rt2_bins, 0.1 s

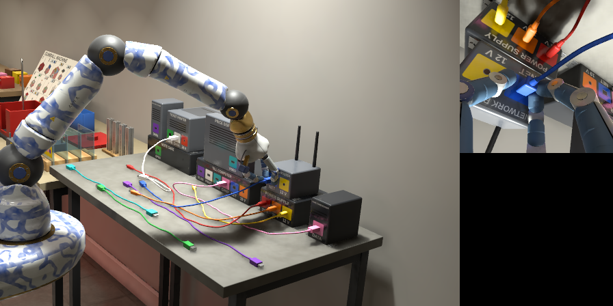R 655 -207 118, 52 5 -85, -9 100 0, 16, tips 0 -33 147, 6 4 146, -7 4 146. Base. Camera -424 -1419 653, 59 75 -28, 80 -60 6

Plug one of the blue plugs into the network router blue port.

0 124 129 134 128 129 130 253 128 128 128 128 128 128 128 128 128 128 128 128
